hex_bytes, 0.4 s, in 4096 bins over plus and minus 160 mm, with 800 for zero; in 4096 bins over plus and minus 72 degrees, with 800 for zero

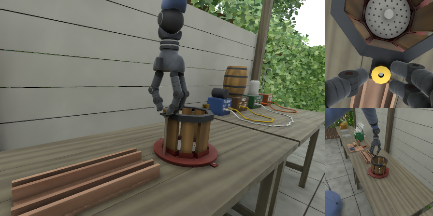R 18 110 556, 1 100 0, 75 0 -67, 31, tips 0 -27 177, 15 26 178, -15 26 178. Base. Camera 297, 1 20 98, 100 -6 0

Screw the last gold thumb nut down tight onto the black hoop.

7F281B801800803367CCC800800800800800800800800800800800800
